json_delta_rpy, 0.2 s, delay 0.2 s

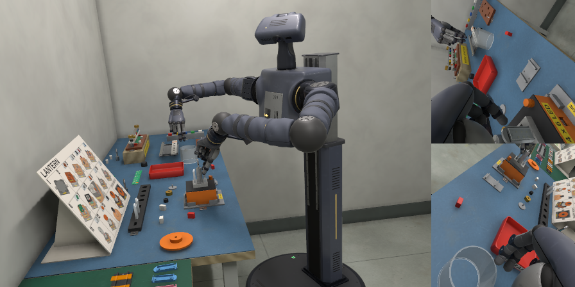R 347 -454 120, 0 0 -100, 33 94 0, 30, tips 15 24 124, 23 69 125, 6 69 125, -10 40 66, -22 39 60. L 439 37 118, 41 -16 -90, 34 94 -1, 17, tips 15 -25 124, 15 -69 125, 7 -44 65, -10 -41 58, -22 -41 52. Base. Camera 904 1241 555, -38 -89 -26, -91 41 -9

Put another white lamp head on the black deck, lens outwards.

{"right": {"grip": 0.31}, "left": {"position": {"x": 18.9, "y": 0.9, "z": 27.0}, "grip": 0.19, "middle": {"middle_x": 0.0, "middle_y": 0.3, "middle_z": -1.1}, "ring": {"ring_x": 0.1, "ring_y": 0.3, "ring_z": 1.0}, "little": {"little_x": -0.3, "little_y": 0.2, "little_z": 2.5}}}
